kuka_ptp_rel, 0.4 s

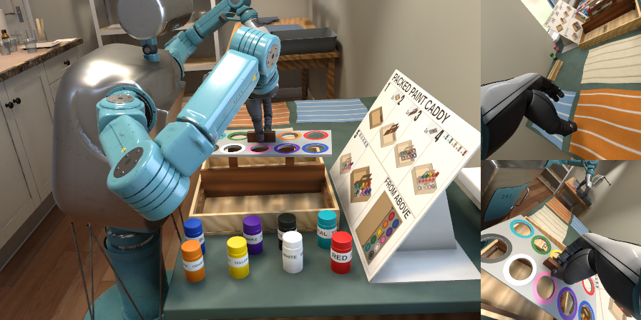R joints 99 70 -49 120 122 -86 -24, 416 -238 187, 0 0 -100, 15 99 1, 4, tips 16 37 124, 21 56 125, 4 57 124. L joints 119 95 -68 105 118 -90 -27, 421 436 201, 1 0 -100, -71 71 -1, 59, tips 15 -10 124, 21 -84 126, 4 -84 125. Torso joints 138. Base. Camera 425 -1063 518, -6 90 -42, 100 4 -7

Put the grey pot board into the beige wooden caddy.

R: PTP_REL {A1 -8.21, A2 5.75, A3 -0.75, A4 1.11, A5 0.25, A6 3.21, A7 -12.24}
R: GRIP(0.0)
